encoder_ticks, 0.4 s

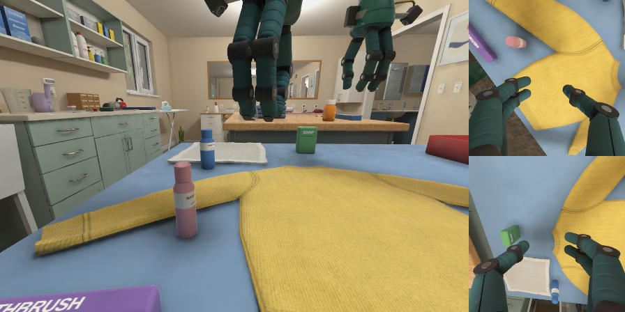R joints 105 77 -51 88 -90 106 46, 572 -332 195, 12 -3 -99, -98 18 -13, 56, tips 0 -37 146, 12 36 147, -12 36 147. L joints 132 31 -76 96 -73 90 58, 404 -85 148, 0 1 -100, 81 -59 -1, 50, tips 0 34 145, 12 -33 146, -12 -33 147. Torso joints 374. Base. Head -8 15. Camera 187 -13 146, 96 -14 -26, -14 -99 0
3244,2925,1473,3048,1030,3253,2573,56,0,-37,146,12,36,147,-12,36,147,3555,2397,1179,3138,1217,3073,2710,50,0,34,145,12,-33,146,-12,-33,147,374,0,0,2048,1956,2218

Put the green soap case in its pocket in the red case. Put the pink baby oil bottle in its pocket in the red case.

3276,2810,1434,2868,939,3212,2490,56,0,-37,146,12,36,147,-12,36,147,3542,2464,1170,3226,1218,3055,2837,51,0,34,145,12,-34,146,-12,-33,147,374,0,0,2048,1956,2218
